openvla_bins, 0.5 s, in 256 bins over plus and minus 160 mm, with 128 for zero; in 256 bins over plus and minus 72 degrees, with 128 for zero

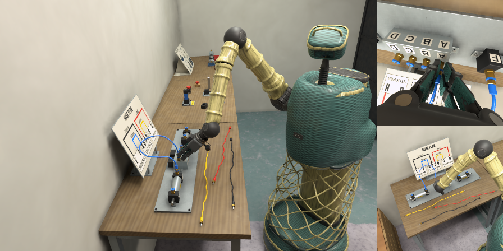R -33 155 1466, -62 60 52, -26 46 -85, 11. Base. Camera 1793, -8 -88 -46

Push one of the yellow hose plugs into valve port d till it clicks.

129 129 129 128 128 127 62 128 128 128
